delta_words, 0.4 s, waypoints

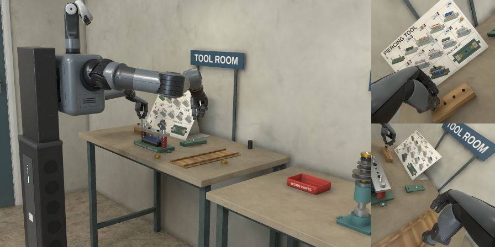R 61 378 2028, 1 100 0, 38 -1 92, 58, tips 16 9 124, 27 84 125, 6 84 125, -13 40 67. L -254 481 2525, 4 100 3, -77 5 -64, 4, tips 17 -35 123, 24 -56 125, 6 -55 125, -13 -40 61. Base. Camera 1393, 0 20 98, 100 -1 0

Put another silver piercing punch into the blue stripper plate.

R near 1 tipaway 0 open 1t500500500i500500500m500501500r500500500 L right 18 up 66 near 61 tipleft 1 close 4t500490497i500505498m500505497r500499496 B500500500
